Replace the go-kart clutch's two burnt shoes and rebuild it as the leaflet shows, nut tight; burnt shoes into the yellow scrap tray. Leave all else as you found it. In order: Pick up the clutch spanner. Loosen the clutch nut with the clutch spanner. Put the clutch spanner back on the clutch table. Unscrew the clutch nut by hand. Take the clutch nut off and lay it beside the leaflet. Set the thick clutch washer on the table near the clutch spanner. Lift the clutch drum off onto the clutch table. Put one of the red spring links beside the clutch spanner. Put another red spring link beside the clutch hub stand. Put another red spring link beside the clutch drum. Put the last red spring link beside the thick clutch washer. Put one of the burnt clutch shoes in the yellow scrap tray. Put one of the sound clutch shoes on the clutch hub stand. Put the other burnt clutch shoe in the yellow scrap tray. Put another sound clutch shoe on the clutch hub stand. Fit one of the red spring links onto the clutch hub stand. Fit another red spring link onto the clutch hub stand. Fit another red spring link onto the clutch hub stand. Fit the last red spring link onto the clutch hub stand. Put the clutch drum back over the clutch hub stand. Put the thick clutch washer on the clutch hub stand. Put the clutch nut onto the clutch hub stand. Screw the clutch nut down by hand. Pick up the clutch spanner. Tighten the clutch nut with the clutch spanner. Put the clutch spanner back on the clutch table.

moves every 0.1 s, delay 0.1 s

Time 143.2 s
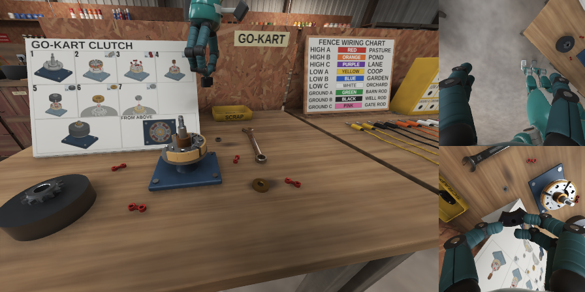C530 R494507353491600504465500406023t500477630i512525632m488510627e572459336 L379445223500600501570499571126t500575645i512426647m488426647e404422161 E454530

R520506547502515504500e515496496
R519508548502515504500
R517510548503515503500
R517512547503516503500
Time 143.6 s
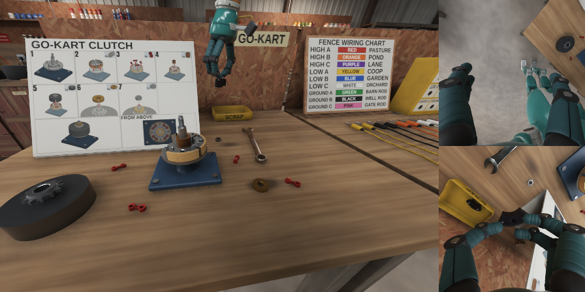C530 R502510374487599509444500417023t500477630i512525632m488510627e576459335 L379445223500600501570499571126t500575645i512426647m488426647e404422161 E454530

R515514547503516503500
R513516546504516503500
R511519545504516503500
R509522545504517503500
